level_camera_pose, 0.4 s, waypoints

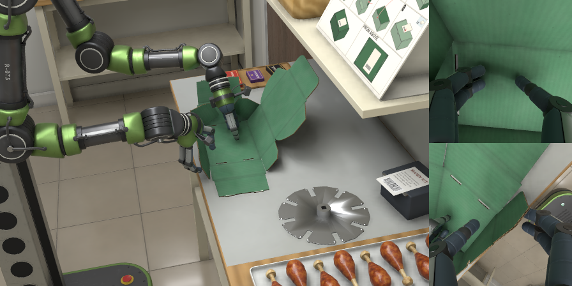R -101 941 1407, 25 93 28, -60 38 -70, 62, tips 0 -40 145, 12 39 147, -12 40 146. L -12 974 1594, 21 98 7, 13 4 -99, 44, tips 0 31 145, 12 -30 147, -12 -30 147. Base. Camera 996, -4 54 84, 100 7 0
R475735602525593528440538430062t500500500i500500500m500500500 L497744648521598507513504401044t500500500i500500500m500500500 B500500500

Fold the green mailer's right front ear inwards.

R482739603522593530447538424047t500510499i500491499m500492499 L497748649520598508513506401055t500512502m500500501
